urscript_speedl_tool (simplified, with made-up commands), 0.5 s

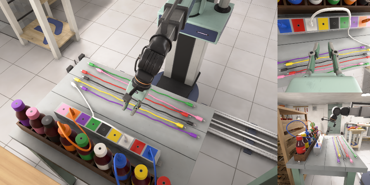R -41 707 451, -35 91 -21, -84 -20 51, 27. Base. Camera 1666, -1 80 60, 100 1 0

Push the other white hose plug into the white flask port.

speedl(in_tool([-0.076, 0.239, 0.040, -0.16, -0.61, -0.90]), a=5)
rq_move(192)
set_base([0.000, 0.000, 0.000])
